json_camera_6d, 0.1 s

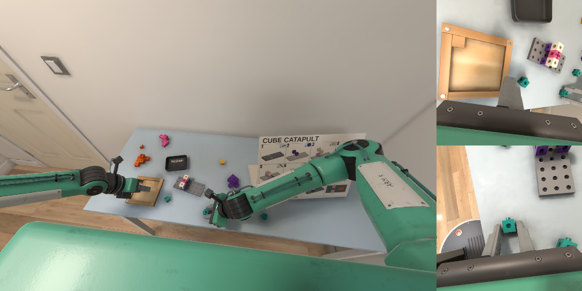R -44 282 662, -56 42 72, 24 -75 62, 26. L -303 185 665, 42 36 83, 91 -14 -40, 0. Base. Head 6 50. Camera 1485, 0 -64 -77
{"right": {"position": [-0.044, 0.282, 0.662], "rotation": [-0.797, -0.514, -0.316, 0.235, -0.747, 0.621], "gripper": 0.026}, "left": {"position": [-0.303, 0.185, 0.665], "rotation": [0.027, -0.922, 0.386, 0.905, -0.141, -0.401], "gripper": 0.000}, "base": [0.000, 0.000, 0.000], "head": [0.110, 0.873]}

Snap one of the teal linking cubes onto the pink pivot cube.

{"right": {"position": [-0.044, 0.282, 0.662], "rotation": [-0.797, -0.514, -0.317, 0.235, -0.748, 0.621], "gripper": 0.000}, "left": {"position": [-0.303, 0.185, 0.665], "rotation": [0.027, -0.922, 0.386, 0.905, -0.141, -0.401], "gripper": 0.000}, "base": [0.000, 0.000, 0.000], "head": [0.110, 0.873]}
